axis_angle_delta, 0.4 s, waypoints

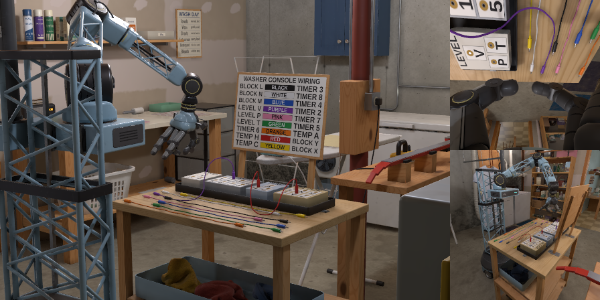R 675 111 162, -1 19 -98, -99 13 4, 21, tips 0 -23 158, 30 125 157, 0 21 160, -30 124 157. Base. Camera -1436 -1426 607, 83 53 -16, 53 -85 -1

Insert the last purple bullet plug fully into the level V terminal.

position: -4.8 8.9 -4.8; rotation: -0.19 0.98 -0.05 2.3; gripper: 2.0; thumb: 0.0 0.0 0.0; index: 0.0 -0.1 0.0; middle: 0.0 0.0 0.0; ring: 0.0 0.0 0.0
base: 0.0 0.0 0.0
